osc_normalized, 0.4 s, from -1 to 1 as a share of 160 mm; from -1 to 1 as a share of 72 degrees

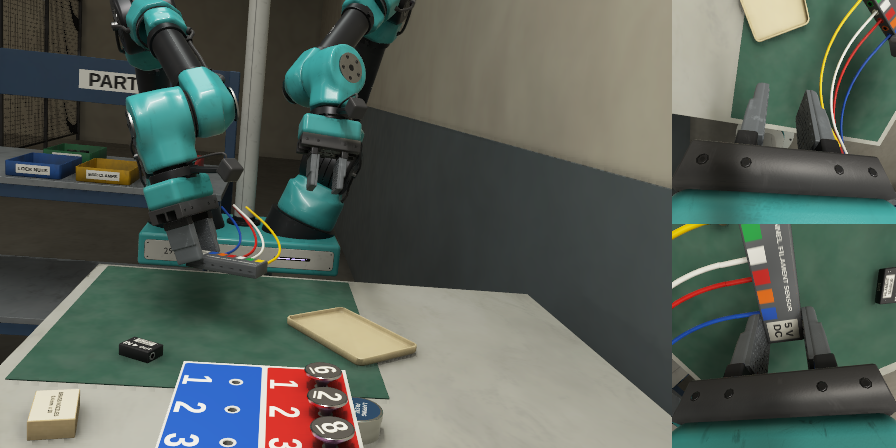R 767 -56 103, 17 35 -92, 90 -45 -1, 34. L 649 128 197, 41 -4 -91, 6 -100 7, 30. Camera 1673 12 347, -97 13 -20, 11 99 10

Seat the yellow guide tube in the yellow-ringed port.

[0.006, 0.684, 0.086, -0.019, 0.014, -0.292, 1.00, -0.147, 0.680, 0.034, 0.065, -0.093, 0.039, 0.36]
